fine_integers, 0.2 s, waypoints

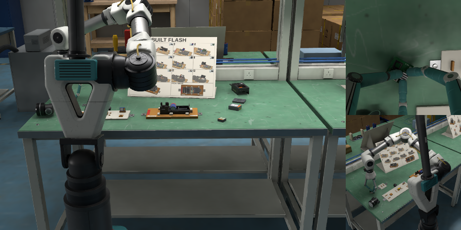R 471 191 828, 0 0 -100, -49 -87 0, 9, tips 0 -8 199, 12 6 199, -11 5 199. Base. Camera -1201 -416 1398, 93 8 -35, 8 -100 -2
47106,19100,82790,-30368,8018,44,947,0,-849,19869,1184,580,19917,-1063,497,19943,0,0,0

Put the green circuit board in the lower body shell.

46652,17188,88475,-29609,10422,-1,0,0,-220,19683,179,110,19558,112,-35,19547,9,6,3
